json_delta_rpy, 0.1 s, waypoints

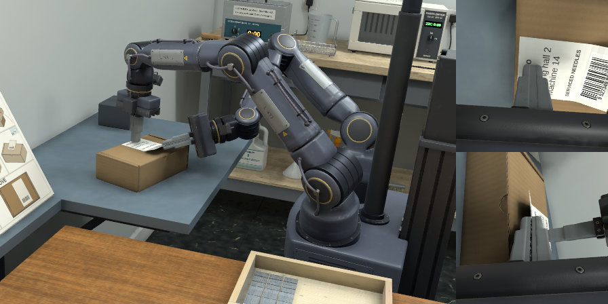R 509 144 88, 77 58 -26, 37 -7 93, 0. L 606 137 87, 3 0 -100, -99 17 -3, 0. Base. Camera -130 1496 617, 31 -89 -34, -93 -36 9

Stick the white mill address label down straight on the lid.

{"right": {"position": {"x": -0.5, "y": -0.3, "z": 3.5}, "rotation": {"roll": 0.1, "pitch": 0.0, "yaw": 0.2}, "grip": 0.13}, "left": {"position": {"x": 0.2, "y": 0.8, "z": -8.7}, "rotation": {"roll": 0.0, "pitch": 0.1, "yaw": -0.8}}, "base": {"forward": 0.3, "left": 0.1, "turn_left": 0.0}}
